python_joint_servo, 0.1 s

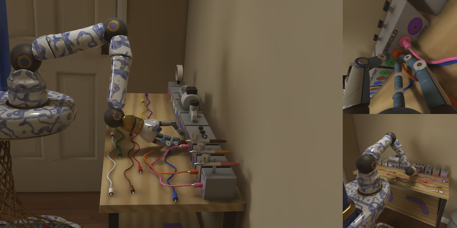R joints -8 66 -36 120 -24 -79 -147, 615 -136 39, 92 9 -38, -38 -1 -92, 18, tips 0 -32 147, 10 0 149, -8 0 147. Torso joints 532. Base. Camera 404 -1501 660, 13 93 -35, 99 -11 6
arm.servo_j([-0.132, 1.152, -0.635, 2.086, -0.422, -1.383, -2.557])
arm.gripper.move(0.018)
arm.move_thumb(0.000, -0.032, 0.147)
arm.move_index(0.010, 0.000, 0.149)
arm.move_middle(-0.008, 0.000, 0.147)
torso.move(0.532)
base.move(0.000, 0.000, 0.000)

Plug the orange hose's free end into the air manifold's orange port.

arm.servo_j([-0.131, 1.153, -0.636, 2.086, -0.423, -1.386, -2.558])
arm.gripper.move(0.026)
arm.move_index(0.014, 0.002, 0.149)
arm.move_middle(-0.018, 0.006, 0.147)
